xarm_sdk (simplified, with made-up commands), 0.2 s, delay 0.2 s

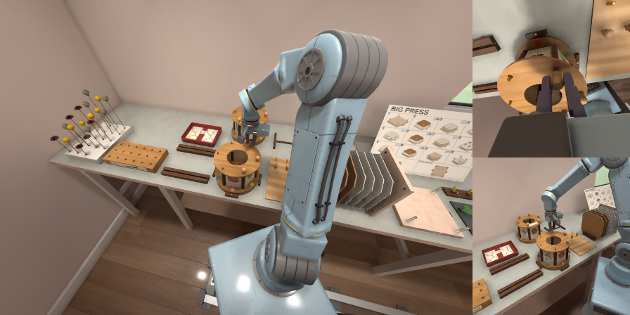R 492 -50 974, 1 0 -100, -50 -87 0, 17. Base. Head -18 49. Camera 15 160 1457, 63 -20 -75, -31 -95 0
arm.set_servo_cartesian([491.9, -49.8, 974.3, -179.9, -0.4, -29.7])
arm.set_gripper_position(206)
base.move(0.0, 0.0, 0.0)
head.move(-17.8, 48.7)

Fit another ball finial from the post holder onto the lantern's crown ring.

arm.set_servo_cartesian([491.9, -49.4, 962.9, -179.9, -0.5, -29.8])
arm.set_gripper_position(0)
base.move(0.0, 0.1, 0.0)
